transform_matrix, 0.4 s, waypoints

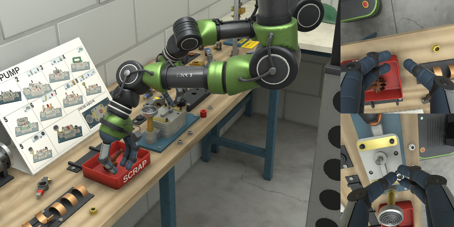R 416 13 922, -4 -1 -100, -100 7 4, 1, tips 0 -9 145, 12 9 147, -12 10 146. L 373 353 892, 0 0 -100, 27 96 0, 20, tips 0 19 145, 12 -18 147, -12 -18 147. Base. Camera -284 1150 1578, 47 -75 -47, -86 -51 -3
right matrix: -0.073 -0.996 -0.043 0.416 -0.997 0.073 -0.005 0.013 0.009 0.043 -0.999 0.922; gripper: 0.001; thumb: 0.000 -0.009 0.145; index: 0.012 0.009 0.147; middle: -0.012 0.010 0.146
left matrix: -0.963 0.269 -0.003 0.373 0.269 0.963 0.001 0.353 0.004 0.000 -1.000 0.892; gripper: 0.020; thumb: 0.000 0.019 0.145; index: 0.012 -0.018 0.147; middle: -0.012 -0.018 0.147
base: 0.000 0.000 0.000

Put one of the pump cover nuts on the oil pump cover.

right matrix: 0.011 -0.999 -0.045 0.418 -1.000 -0.011 -0.002 0.051 0.002 0.045 -0.999 0.896; gripper: 0.000; thumb: 0.000 -0.003 0.143; index: 0.012 0.001 0.143; middle: -0.012 0.003 0.143
left matrix: -0.963 0.269 -0.003 0.372 0.269 0.963 0.001 0.353 0.003 0.000 -1.000 0.892; thumb: 0.000 0.019 0.146
